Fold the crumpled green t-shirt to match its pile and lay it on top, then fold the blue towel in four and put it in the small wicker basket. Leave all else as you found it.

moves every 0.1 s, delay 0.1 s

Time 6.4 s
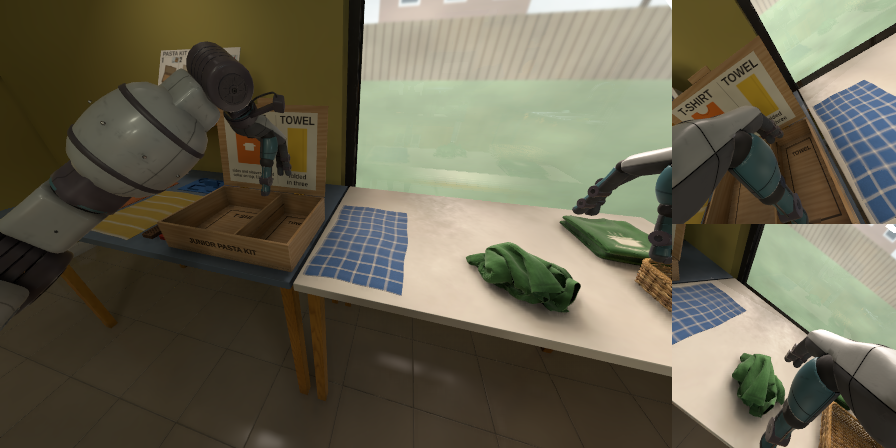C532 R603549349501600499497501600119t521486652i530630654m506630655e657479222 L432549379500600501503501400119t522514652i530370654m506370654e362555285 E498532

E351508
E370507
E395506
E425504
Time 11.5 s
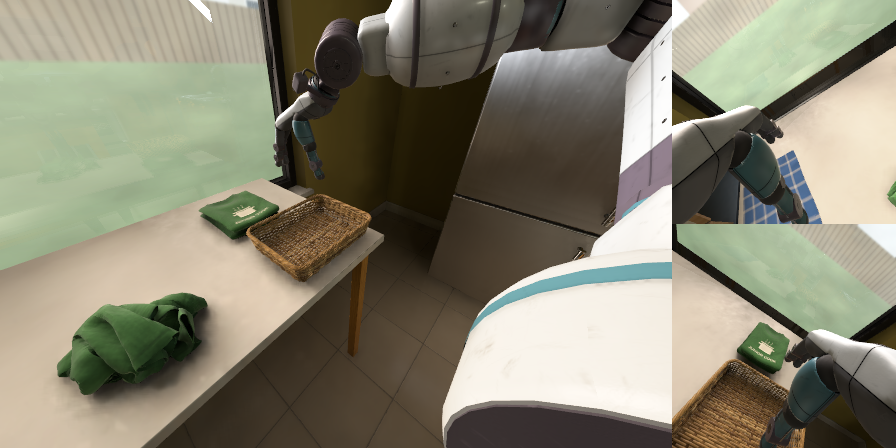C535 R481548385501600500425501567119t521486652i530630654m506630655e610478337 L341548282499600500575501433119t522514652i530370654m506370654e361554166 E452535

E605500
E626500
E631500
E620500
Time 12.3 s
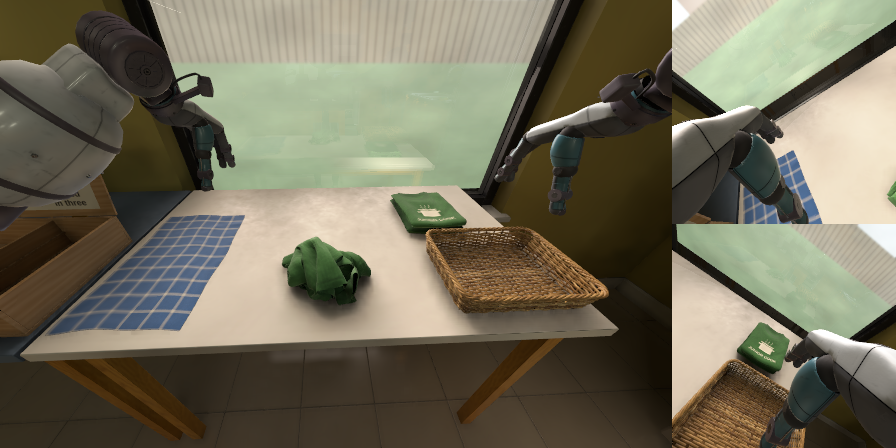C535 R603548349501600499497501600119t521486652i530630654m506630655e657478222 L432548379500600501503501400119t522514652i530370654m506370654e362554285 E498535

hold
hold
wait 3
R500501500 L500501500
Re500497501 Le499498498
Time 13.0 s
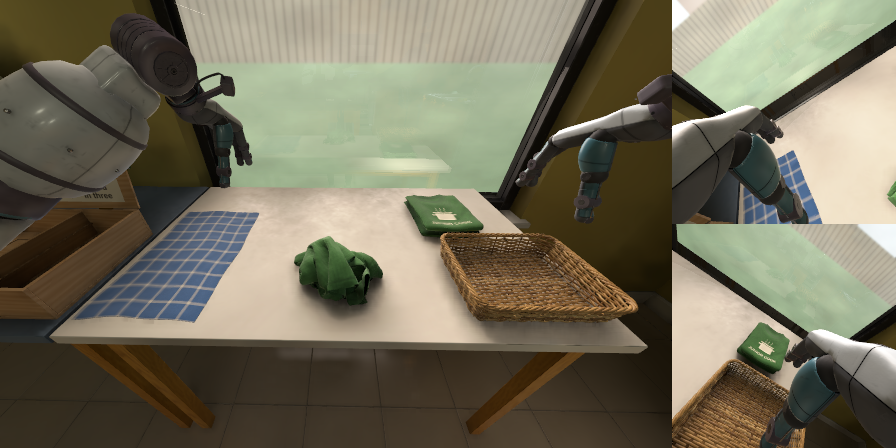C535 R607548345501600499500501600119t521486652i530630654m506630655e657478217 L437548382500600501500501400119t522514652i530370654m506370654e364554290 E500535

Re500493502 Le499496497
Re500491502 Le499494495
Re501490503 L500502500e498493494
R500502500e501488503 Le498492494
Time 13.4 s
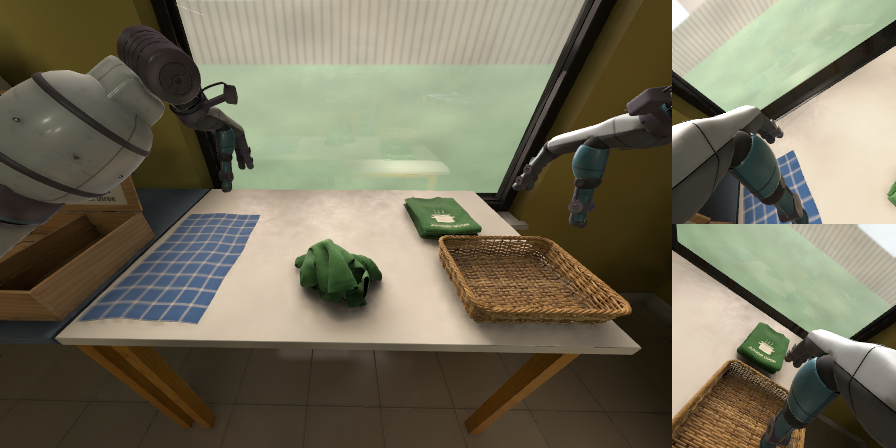C535 R607551346501600499500501600119t521486652i530630654m506630655e657480218 L437552383500600501500501400119t522514652i530370654m506370654e364556290 E500535

Re501486503 Le498491493
Re501485504 Le498490493
Re501484504 Le497488492
Re501484504 Le497488492
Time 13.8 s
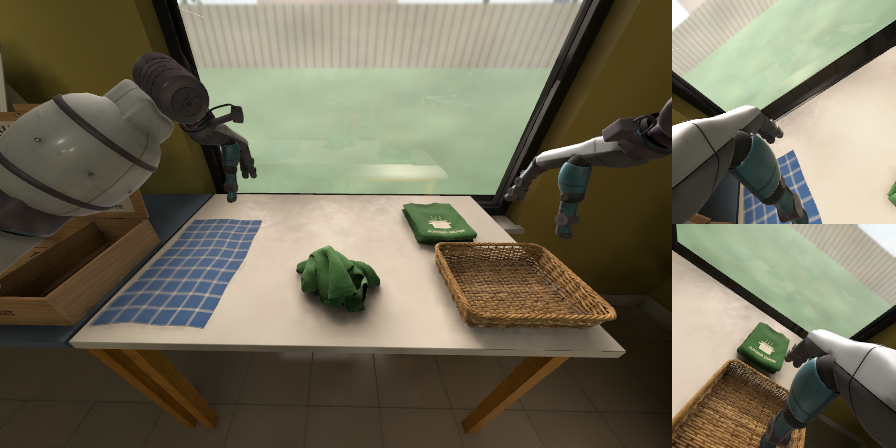C535 R607561349501600499500501600119t521486652i530630654m506630655e658481222 L437561385499600501500501400119t522514652i530370654m506370654e363560288 E500535

Re501484505 Le497488492
Re501484505 Le498488492
Re500484505 L500501500e498488493
R500500500e500485505 Le498488493
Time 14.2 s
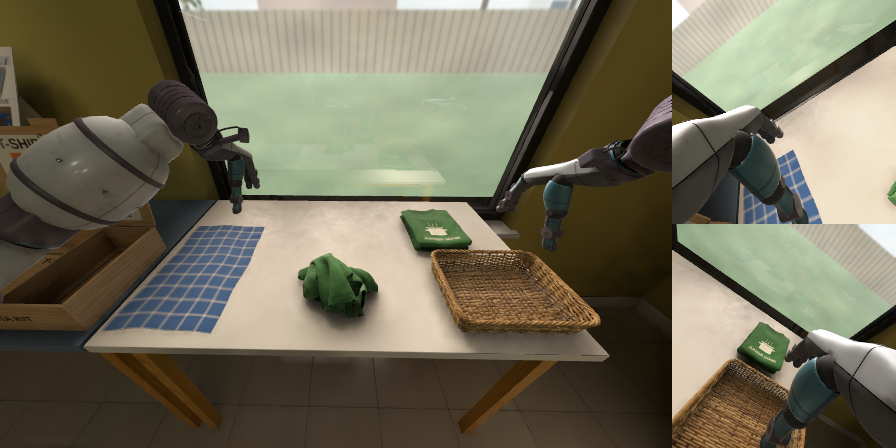C535 R607569351501600499500501600119t521486652i530630654m506630655e658484226 L437569387500600501500501400119t522514652i530370654m506370654e362564288 E500535

Re501486505 Le498488493
R500499500e501487505 Le499489494
Re500489504 L500500500e499491495
R500499500e500491503 Le499492496
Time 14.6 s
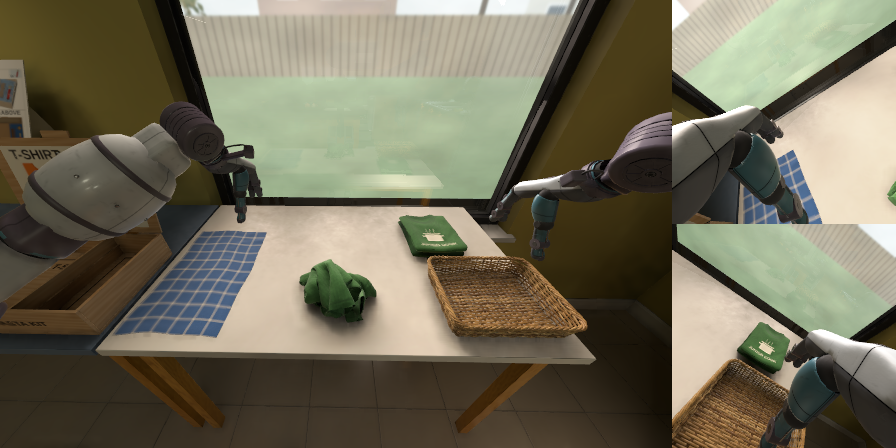C535 R607577353501600499500501600119t521486652i530630654m506630655e658486230 L437578389500600501500501400119t522514652i530370654m506370654e361567287 E500535

Re500493502 Le499493497
Re500495502 L500498500e499495497
L500499499
hold
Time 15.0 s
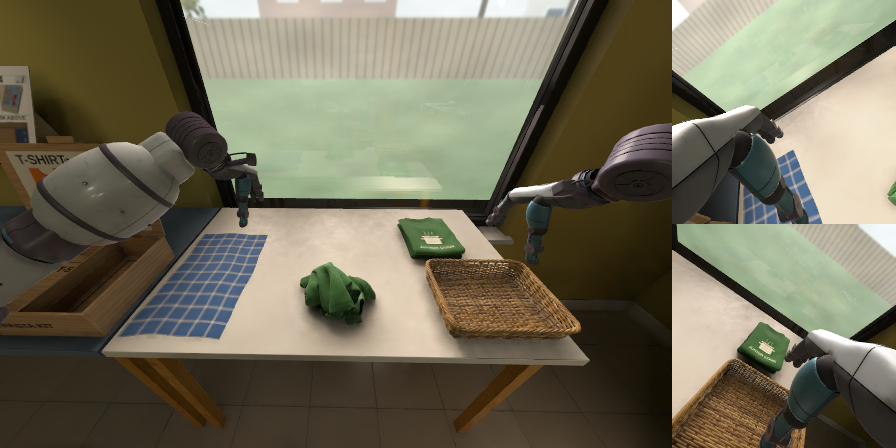C535 R607581354501600499500501600119t521486652i530630654m506630655e658486232 L437581390500600501500501400119t522514652i530370654m506370654e361567287 E500535

hold
hold
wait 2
Le498494499
Le494484498
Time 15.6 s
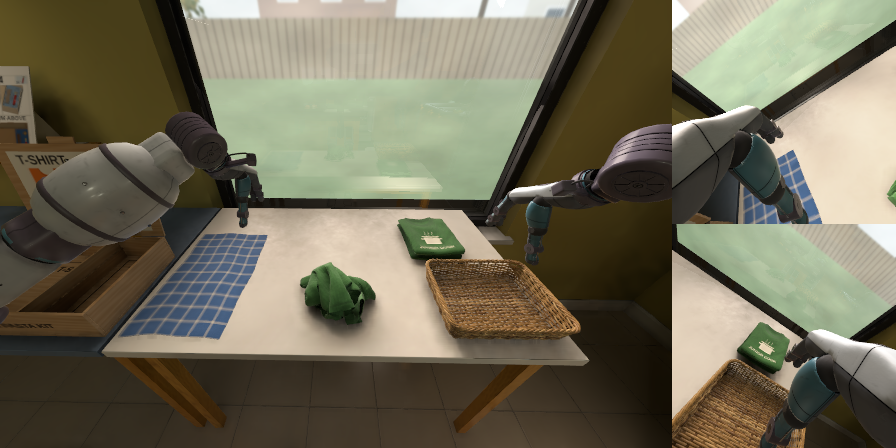C535 R607581353501600499500501600119t521486652i530630654m506630655e658486232 L437581390500600501500501400119t522514652i530370654m506370654e361566286 E500535

Le491477497
Le491475497
Le492475497
Le493473498
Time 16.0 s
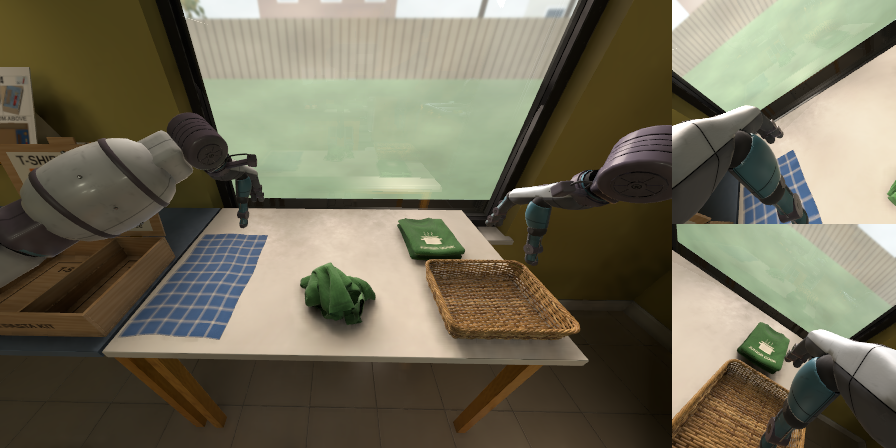C535 R607581354501600500500500600119t521486652i530630654m506630655e658486232 L437582390499600501500501400119t522514652i530370654m506370654e357557285 E500535

L500499500e493475497
Le494475497
Le495475497
L500499500e497477498
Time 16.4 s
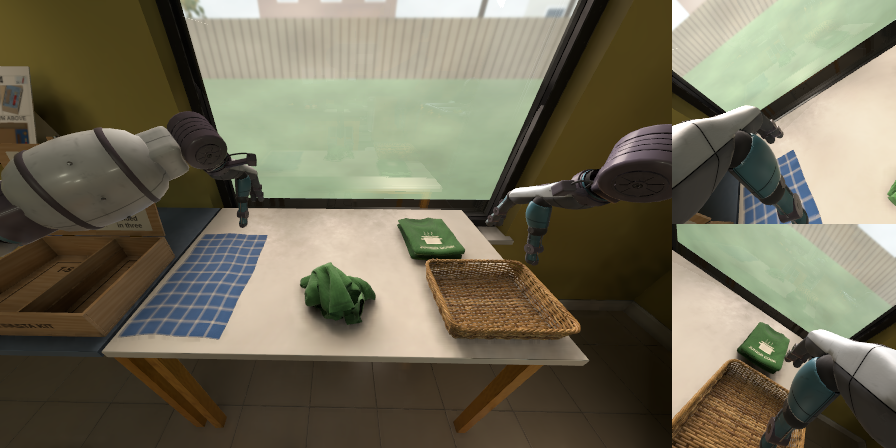C535 R607581353501600499500501600119t521486652i530630654m506630655e658486232 L437581390499600501499501400119t522514652i530370654m506370654e355545284 E500535

Le497477497
Le498477498
Le498476497
Le499478498
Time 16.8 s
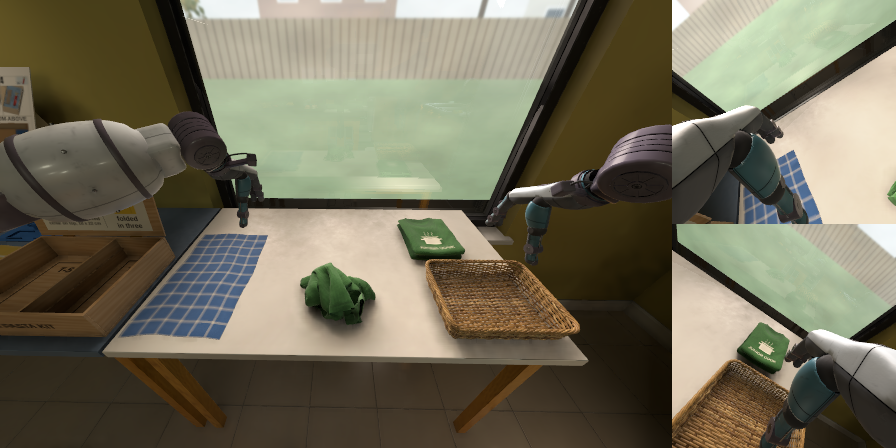C535 R607581353501600499500501600119t521486652i530630654m506630655e658486232 L437581390500600500499500400119t522514652i530370654m506370654e354535283 E500535

L500497501e500476498
Le501478499
L500496501501500500500e501475498
Re499499501 Le502477498
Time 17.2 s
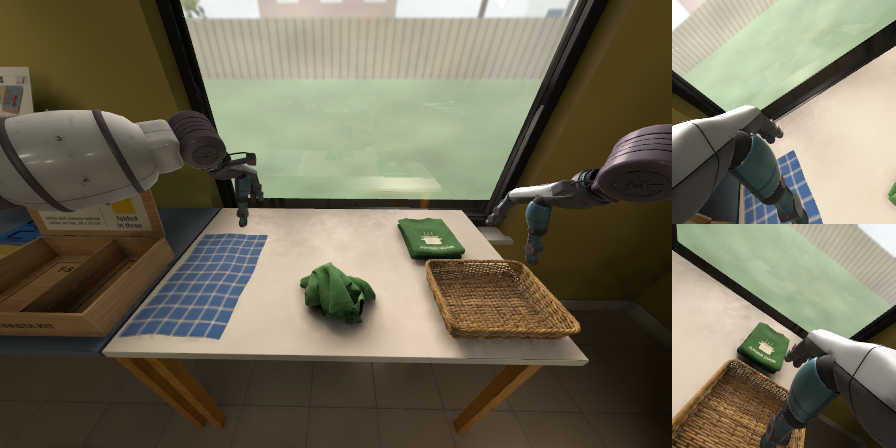C535 R607580354501600500500500600119t521486652i530630654m506630655e658486232 L437581390500600501499501400119t522514652i530370654m506370654e354528283 E500535

Le502475497
Le502482498
hold
hold
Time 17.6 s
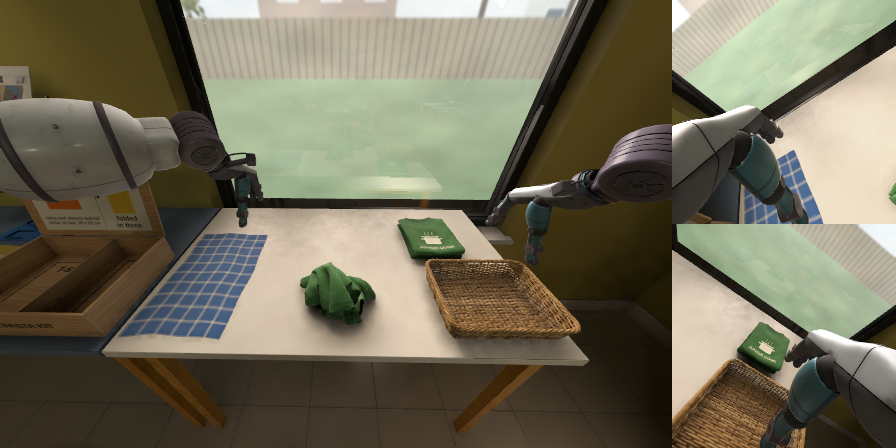C535 R607581354501600500500500600119t521486652i530630654m506630655e658486232 L437581390500600501499501400119t522514652i530370654m506370654e355518282 E500535

hold
hold
R492503498500498500500t500502501i500498501m500498500 L504503494501502500500t500498501i500502501m500502500
R483506495500495501500t500505501i500494501m500494500 L510506487502505499500t500495501i500506501m500506500
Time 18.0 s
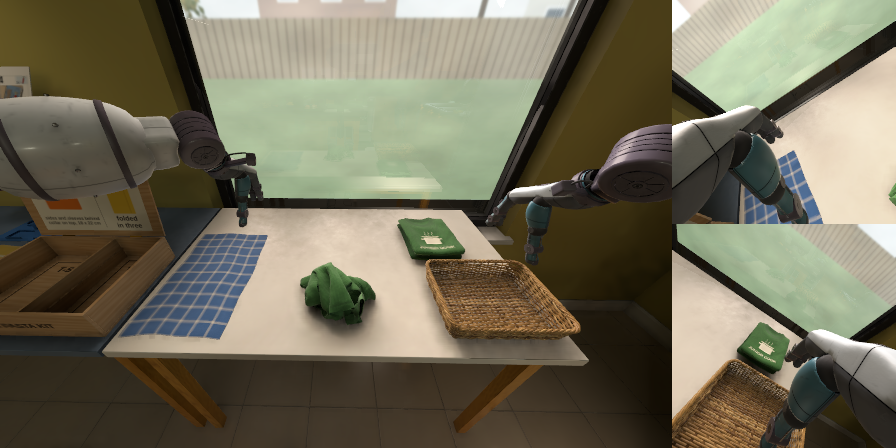C535 R607581353501600500500500600119t521486652i530630654m506630655e658486232 L437581390500600501499501400119t522514652i530370654m506370654e354518281 E500535

R474511492501492501500t500509501i500491501m500491500 L515511479502508499500t500492501i500509501m500509500
R467514490501489501500t500510501i500490500m500489500 L518513474503511499500t500490501i500510500m500511500e490508489
R464515490501488501500t500511500i500490500m500489500 L520515472503512498500t500489500i500510500m500511500e490506488
R463515490502489501500t500511500i500490500m500489500 L520516471503511498500t500489500i500510500m500511500
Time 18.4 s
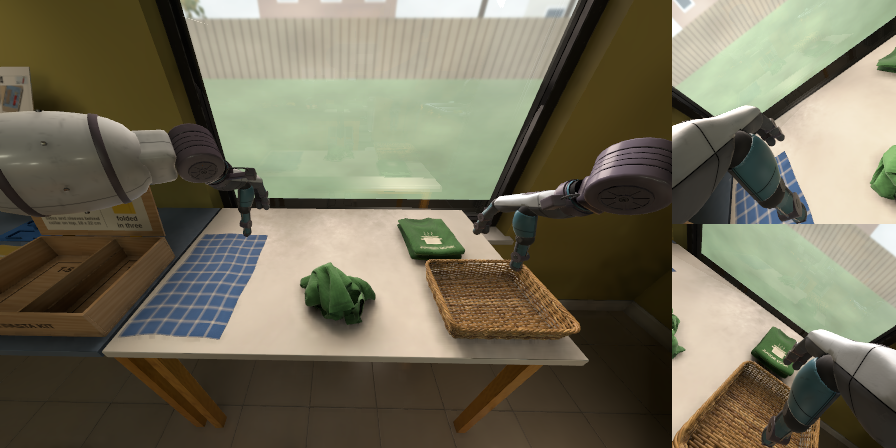C535 R597585351500600500489500599105t522495653i530620655m506621654e658487235 L443585382501600504488505401105t522505653i530380655m506379654e352521279 E500535

R463516490502489501500t500511500i500490500m500489500 L520516471503511498500t499489500i500510500m500511500
R463515490501489501500t500511500i500490500m500489500 L521515471503512498500t499489500i500510500m500511500
R464515490501488501500t500511500i500489500m500489500 L521516471503512498500t500489500i500511500m500511500
R464515490501488501500t500501500i500499500m500499500 L520516471503512498500t500501500i501500500m500501500e493508492
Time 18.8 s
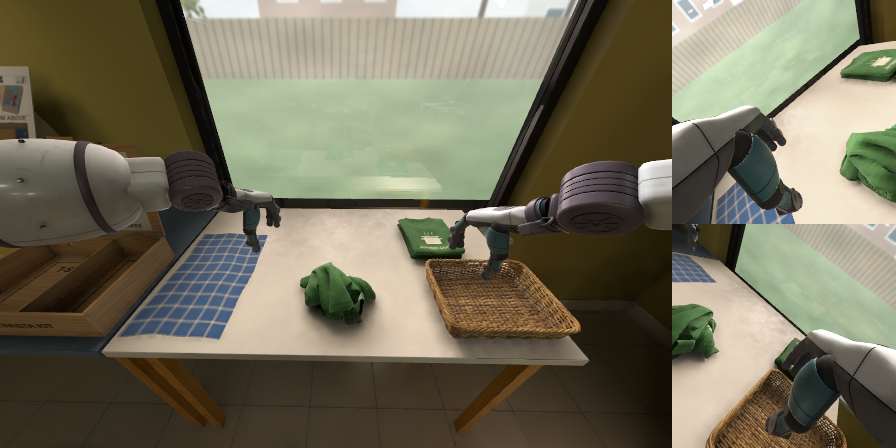C535 R581592347499600503472497596078t522509653i530607655m506608654e656488241 L452592369504599509471510405079t521492653i530393655m506393654e348525274 E500535

R463515490501489502500t500509500i500494500m500497500 L520516472503512498500t501494500i500504500m500502500
R464515490501489502500t499500500i500498500m500498500 L520515472503512498500t500501500i500501500m500502500
R464516489501489502500t500503500i500495500m500495500 L521516471503511498500t500496500i500504500m500505500
R464515490501489501500t500503500i500497500m500498500 L520515472503511497500t500496500i500504500m500504500
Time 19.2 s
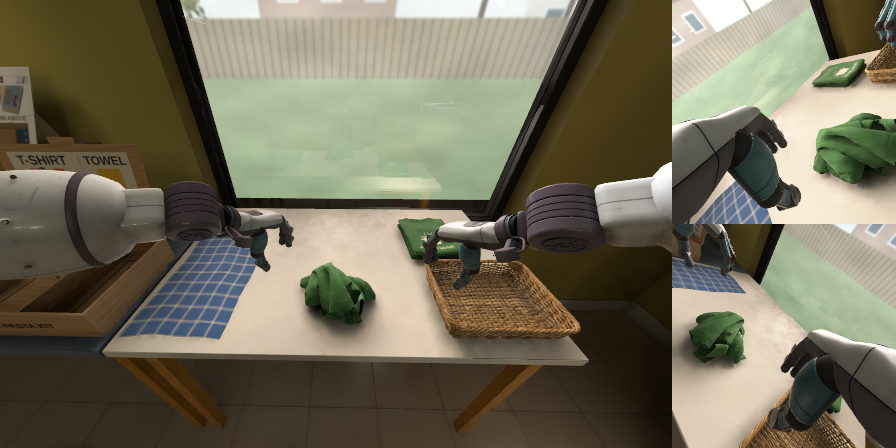C535 R563599342497600504454495589064t521516653i530600655m506602655e653491253 L462599356509599514453516413067t522486653i530399655m506398655e345531271 E500535

R464515490501488501500t501513499i500491499m500496499 L520516472503512498500t500490499i500506499e498509497
R464515490502488501500t500501500i500499500m500498500 L520516472503512498500t500500499i500501500e498506498
R464515490502489502500t500498500i500502500m500499500 L521515471503512498500t499500500i500499500m500501500
R466515490501489502500 L520515472503511498500t500502500i500499500
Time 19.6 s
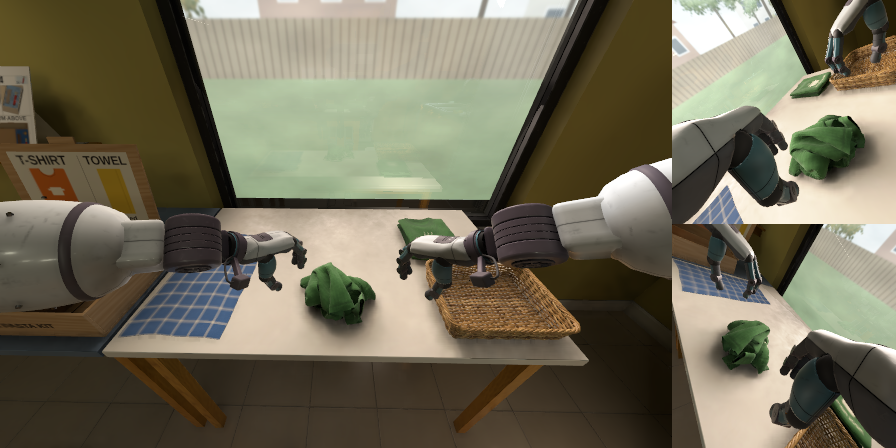C535 R549605338496600506441493581052t522523653i530594654m506598654e650493262 L471605345513598517441521422057t522480653i530403654m506401655e345533270 E500535

R472512492501491501500 L516512478502509498500
R479509494501494501500 L511509484501507498500
R489504497500497501500 L505505492501504499500
L502501497
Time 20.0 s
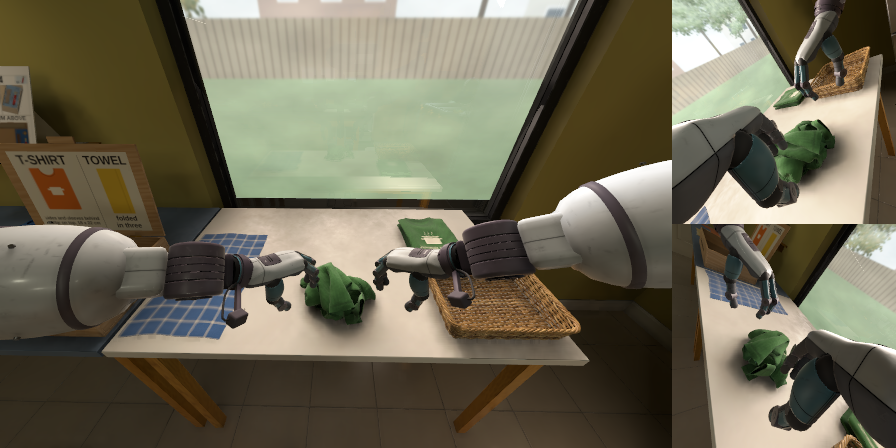C535 R536610334494600506431492572060t521518653i530598655m506598654e646498272 L478610334518597518431526432059t522482653i530402654m506402655e344538270 E500535

hold
hold
L508504499502499498500t500498500i500501500m500502500
L516508499504498496500t500495500i500505500m500505500
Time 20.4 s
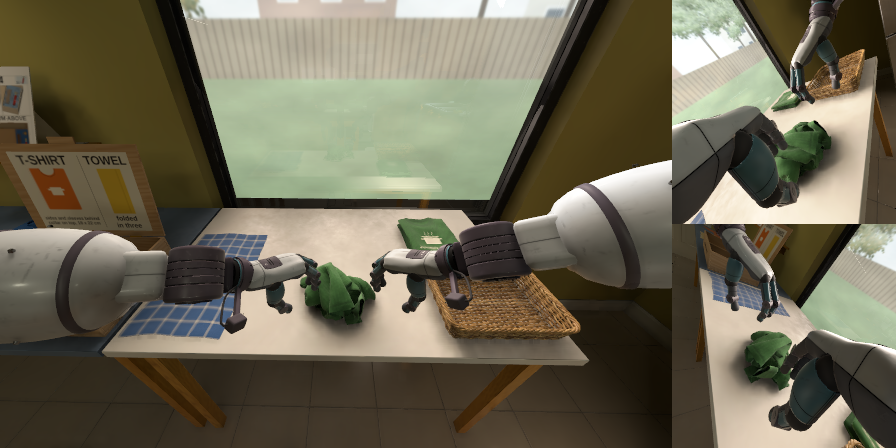C535 R536610335494600506431491572060t521518653i530598655m506598654e646498272 L478610334519597518431526433059t522482653i530402654m506402655e344538270 E500535

L524512498506497494500m500505500
L529514498509497492500t500496500i500505500m500505500e511540511
L529516497510496491500t500497500i500504500m500505500e511545508
L524515497510496491500t500497500i500504500
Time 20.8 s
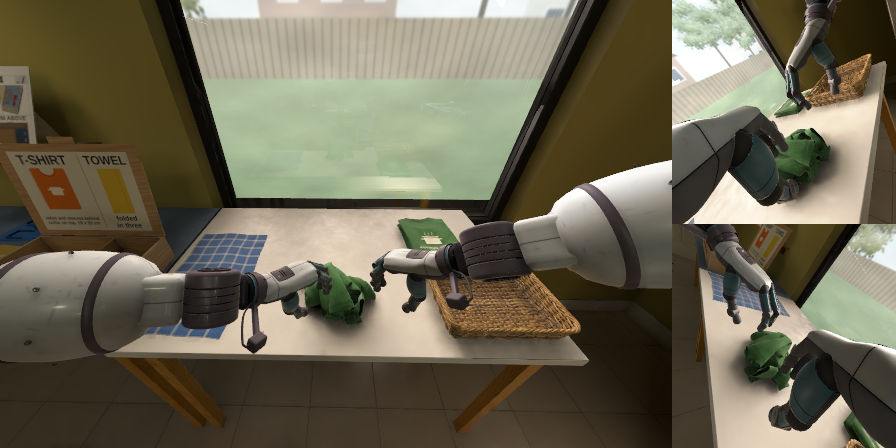C535 R536610335494600506431491572060t521518653i530598655m506598654e646498272 L490616334527592529437539433049t522477653i530408654m506408654e349555275 E500535

L518515498508497492500t500497500
L512515499506498494500t500495500i500503500m500502500
L509514502504499497500t499500500i500500501m499500500
L508514504t500499500i500501500m500501500
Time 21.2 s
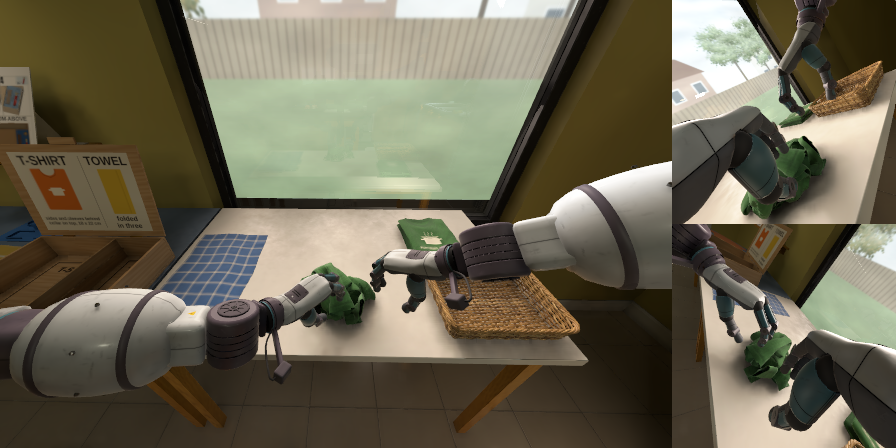C535 R536611335494600506431491572060t521518653i530598655m506598654e646498272 L497622334534586539444552435041t522473653i530412654m506411654e352570275 E500535

L506514506i500499500m500499500
L505513507
L502510507e504505504
L501507505e503502503
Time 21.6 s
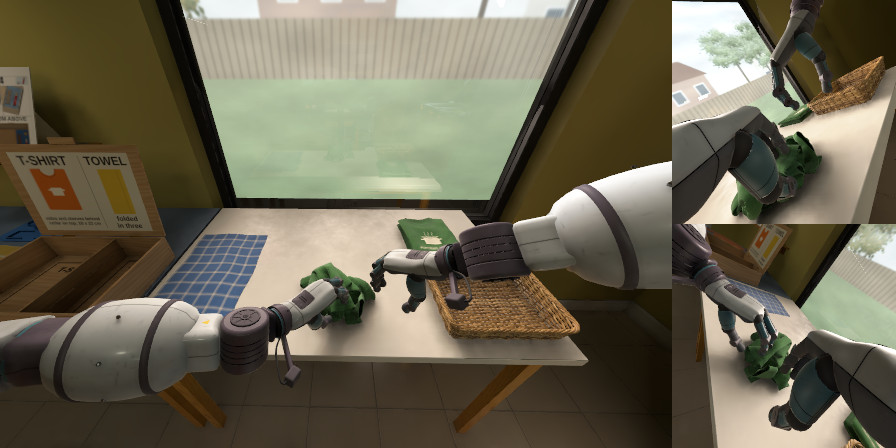C535 R536611335494600506431491572060t521518653i530598655m506598654e646498272 L499627336534585540444553436042t522473653i530411655m506411654e354573276 E500535

L500504503e501501501
hold
hold
hold
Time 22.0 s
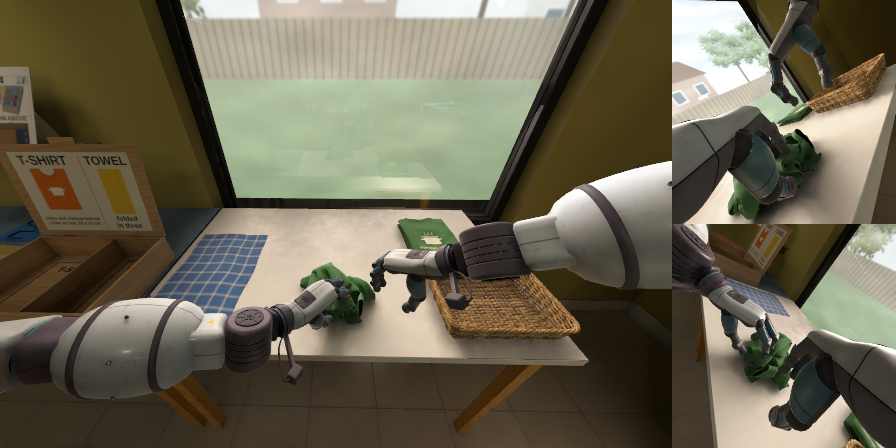C535 R536610335494600506431491572060t521518653i530598655m506598654e646498272 L500629338534585540444553436041t522473653i530411655m506411654e355574277 E500535

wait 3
Lt500498500i500503500m500503500
Lt500496500i500505500m500505500
hold
Lt500496500i500505500m500505500
Lt500497500i500505500m500505500
Lt500497500i500505500m500505500
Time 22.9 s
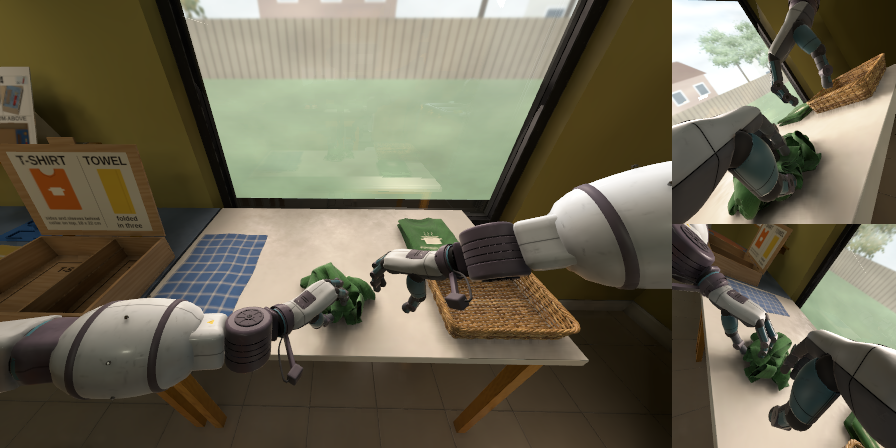C535 R536610335494600506431491572060t521518653i530598655m506598654e646498272 L500629338534585540444553436031t522468653i530418655m506417655e355574277 E500535

Lt500497500i500505500m500505500
Lt499496500i500505500m500505500
Li500505500m500505500
Lt500496500i500505500m500505500
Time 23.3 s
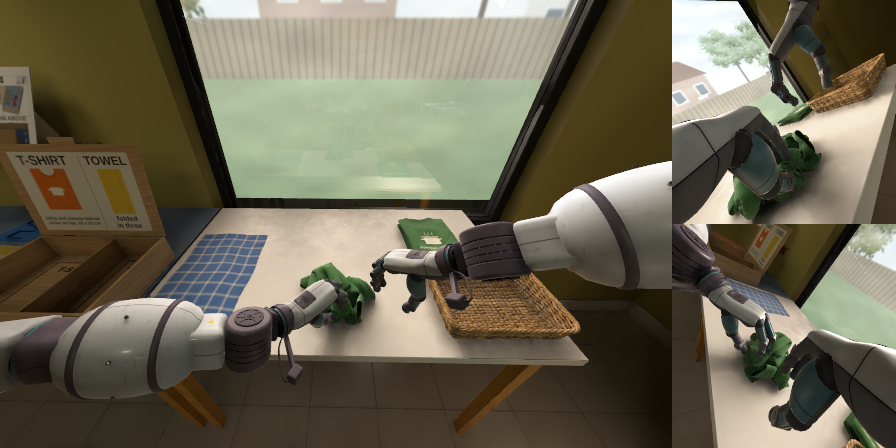C535 R536610335494600506431491572060t521518653i530598655m506598654e646498272 L500629338534585540444553436021t521465653i530424655m506423655e355574277 E500535

Lt500496500i500505500m500505500
Lt500496500i500505500m500506500
Lt500496500i500506500m500506500
Lt500496500i500506500m500506500
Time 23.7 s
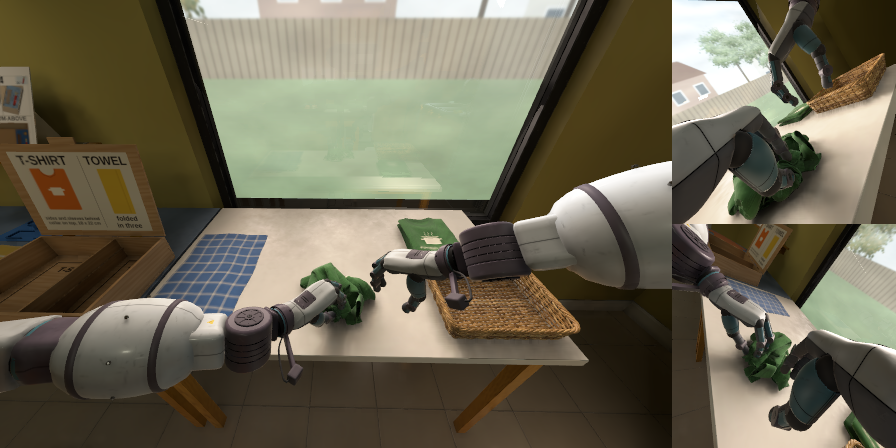C535 R536610335494600506431491572060t521518653i530598655m506598654e646498272 L500629338534585540444553436010t521460653i530430655m506429655e355574277 E500535

Lt500496500i500506499m500506499
Lt500495500i500506499m500506499
Lt500495500i500506499m500506499
Lt500494500i500505500m500506500
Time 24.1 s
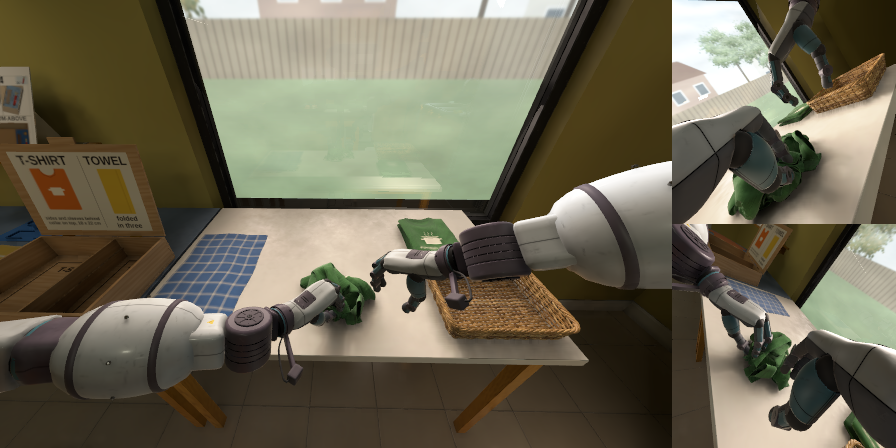C535 R536610335494600506431491572060t521518653i530598655m506598654e646498272 L500629338534585540444553436003t522458654i530435655m506435655e355574277 E500535

Lt500494499i500503499m500502499
Lt501483495i499510496m500506497
Lt502472490i499517493m501510495
Lt503469488i499519492m501512494
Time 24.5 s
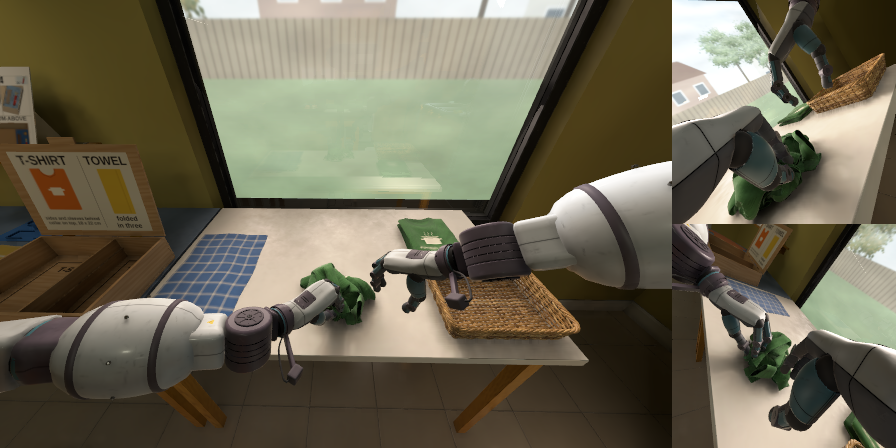C535 R536610335494600506431491572060t521518653i530598655m506598654e646498272 L500629338534585540444553436001t521457654i530436655m505435655e355574277 E500535

hold
hold
Li492512494
L500499500i492511495
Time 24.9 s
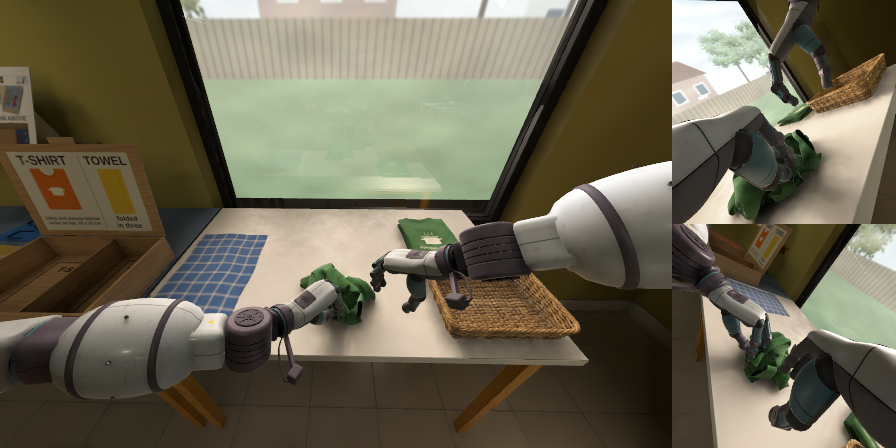C535 R536610335494600506431491572060t521518653i530598655m506598654e646498272 L500629338534585540444553436000t519454653i535441653m505436655e355574277 E500535

L500495500i494513494
L500490501t507473490i499516493
L500484502
L500478503e498485504
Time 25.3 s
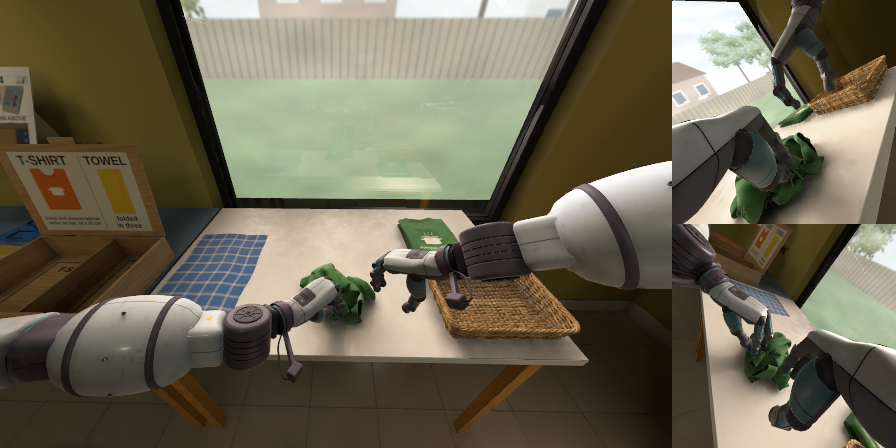C535 R536610335494600506431491572060t521518653i530598655m506598654e646498272 L500626338534585540444553436000t517454653i530439654m505436655e355573277 E500535

L499474504e498482505
L499472504e498481505
L500471505e498480505
L499469507e498479504
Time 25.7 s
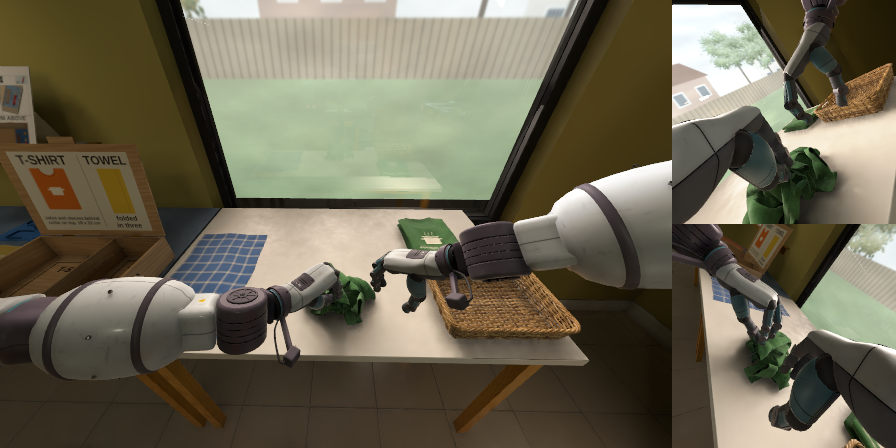C535 R536610335494600506431491572060t521518653i530598655m506598654e646498272 L499614339534585540444553436000t517454653i529439654m505436655e354565279 E500535

L499469508501501499500e497477503
L498468509501502499500e496477501
L497465512501502499500e496476500
L496464514501502499500e497475500
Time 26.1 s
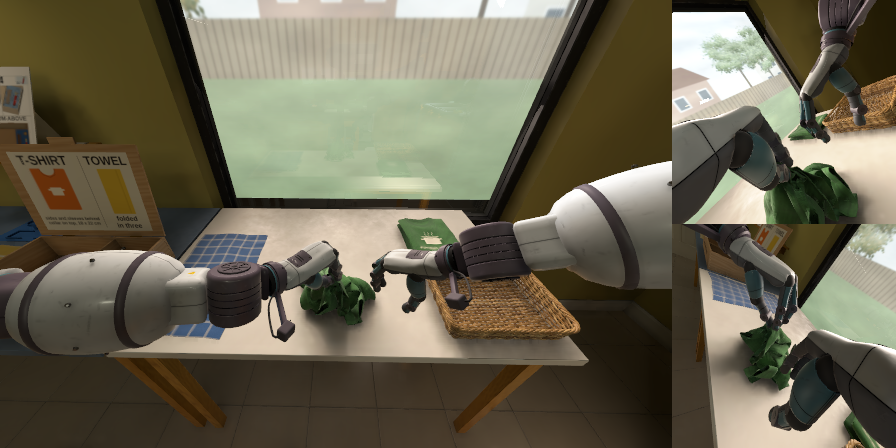C535 R536611335494600506431491572060t521518653i530598655m506598654e646498272 L499601343536584540444554437000t517454653i529439654m505436655e353556280 E500535

L496463516501502499500e497473500
L495462518501502499500e496471499
L494460520501502499500
L494459521501502499500
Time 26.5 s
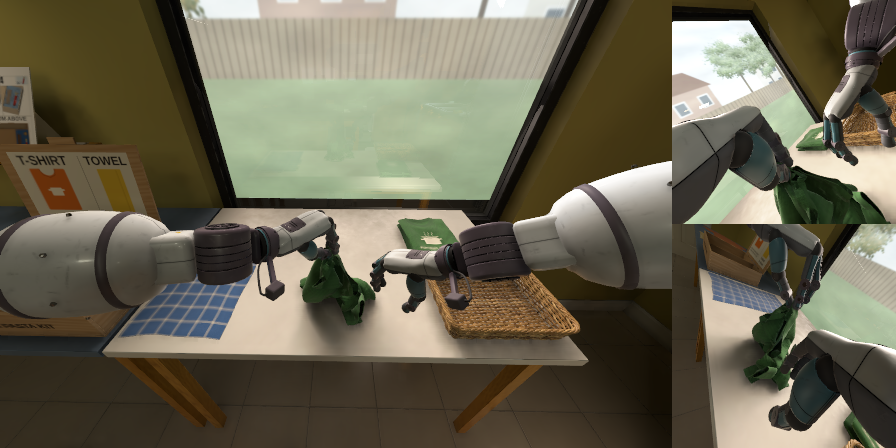C535 R536611335494600506431491572060t521518653i530598655m506598654e646498272 L496582351539583540443556440000t517454653i529439654m505436655e351541280 E500535

L494457522501502499500
L493457523
L494463520501502499500e502468499
L496473515e502475499
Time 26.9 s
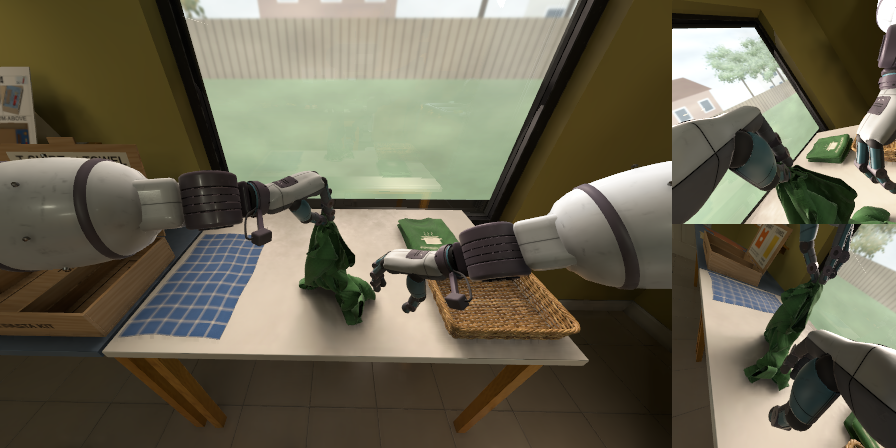C535 R536610335494600506431491572060t521518653i530598655m506598654e646498272 L494566360540582540442557442000t517454653i529439654m505436655e351532279 E500535

L498485508e501487499
L499495503e501496500
Le500500500
hold
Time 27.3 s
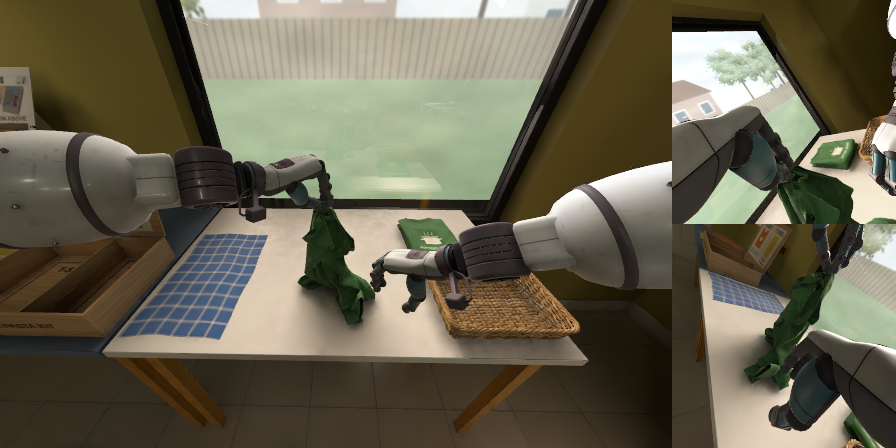C535 R536610335494600506431491572060t521518653i530598655m506598654e646498272 L493561363541582540441557443000t517454653i529439654m505436655e351524279 E500535

hold
hold
hold
hold
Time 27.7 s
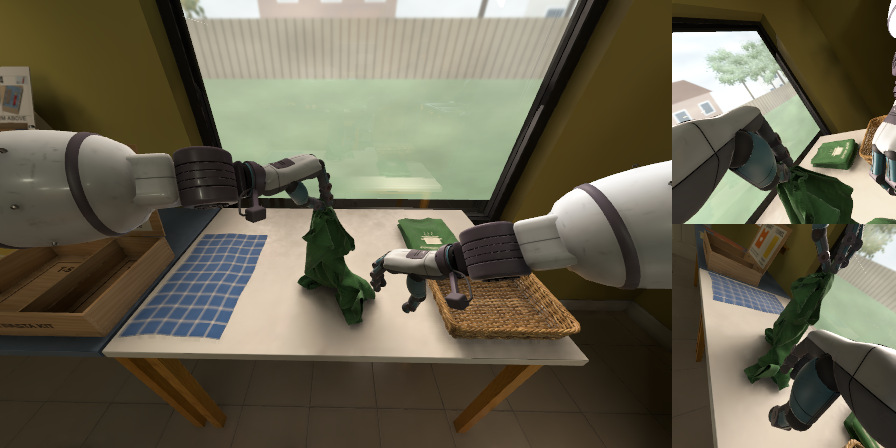C535 R536610335494600506431491572060t521518653i530598655m506598654e646498272 L493561363541582540442558443000t517454653i529439654m505436655e351525279 E500535

hold
hold
hold
hold
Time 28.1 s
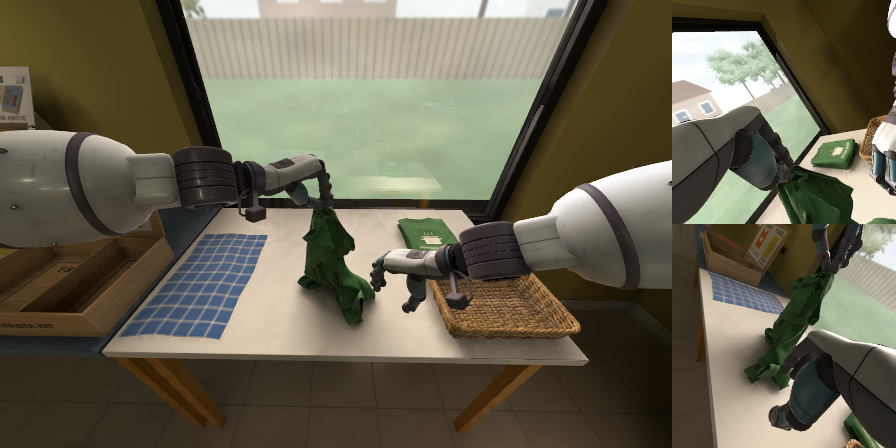C535 R536610335494600506431491572060t521518653i530598655m506598654e646498272 L493561363541582540442558443000t517454653i529439654m505436655e351525279 E500535

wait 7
R500499500 L500498500
R501494501502499502500 L500492500
R503487501503498504500 L500484500501501499500
R505479502504498505500 L501474499502501498500
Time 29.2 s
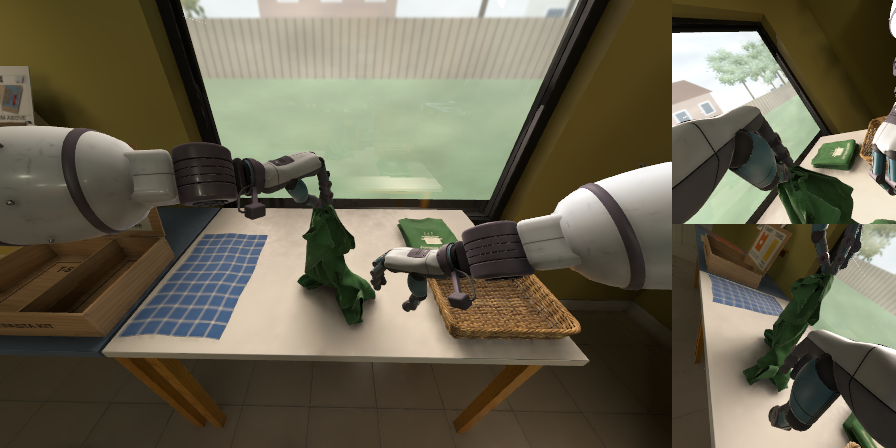C535 R536609335492599508430489571060t521518653i530598655m506598654e647498270 L493559363541582540442558443000t517454653i529439654m505436655e352524278 E500535

R506474503506497507500 L502467499502502498500
R507471503507497508500 L501464499502502498500
R508471503506497508500 L502464500502501498500
R507471504506497507500 L502464500502501498500e501480495
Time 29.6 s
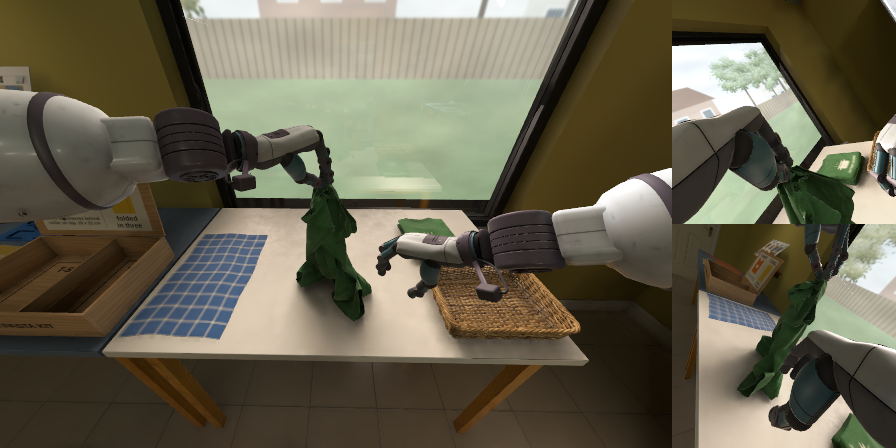C535 R538595337480597517429474566060t521518653i530598655m506598654e654498257 L494543363545579542442562446000t517454653i529439654m505436655e351516276 E500535

R506471505506497507500 L501464500502502497500e501480494
R506472504506497507500 L500464500503502497500e502481494
R506472504507497508500 L500464500503502497500e502482494
R507471504507496508500 L501463500502502498500
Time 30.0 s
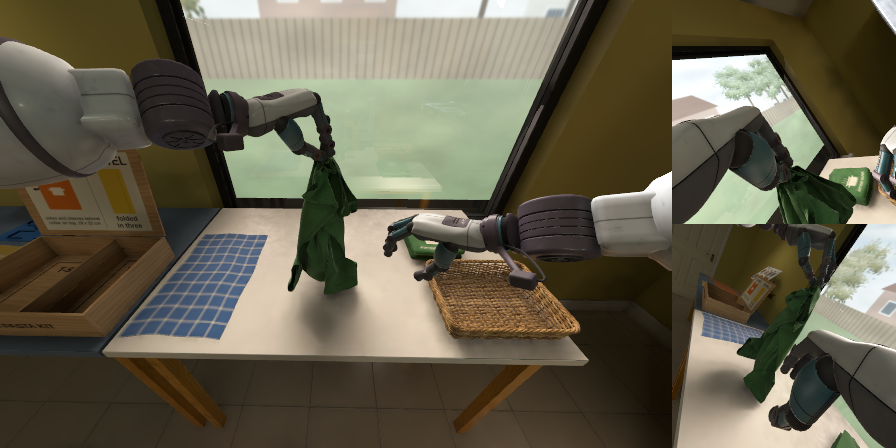C535 R540584339470592524430462560060t521518653i530598655m506598654e657496250 L495529363549576543443565450000t517454653i529439654m505436655e352510274 E500535

R508472504506496508500 L502464500502502498500
R507472504506497507500 L502463500503501497500
R506473504506497507500 L501466500502501497500
R504478504505498506500 L501472500502501498500e501495499
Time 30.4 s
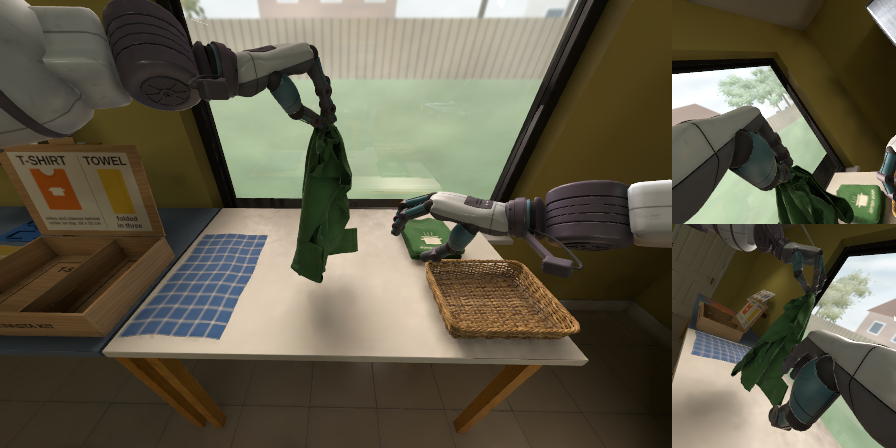C535 R543572341459586531432448552060t521518653i530598655m506598654e659494242 L495514363553572544445569453000t517454653i529439654m505436655e352502272 E500535

R503485503503498504500 L501479500501501499500e501499501
R502492502502499502500 L500490501
hold
hold
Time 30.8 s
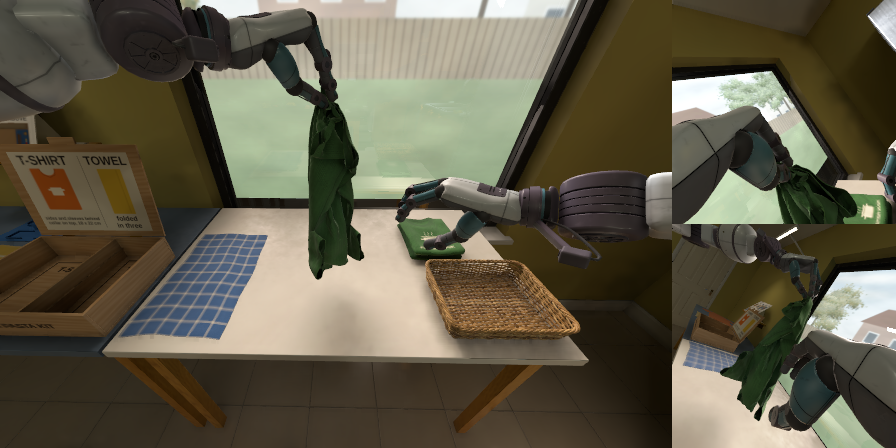C535 R544566342453582534433443548060t521518653i530598655m506598654e660494238 L496506363554571544445570455000t517454653i529439654m505436655e353500272 E500535

hold
hold
hold
hold
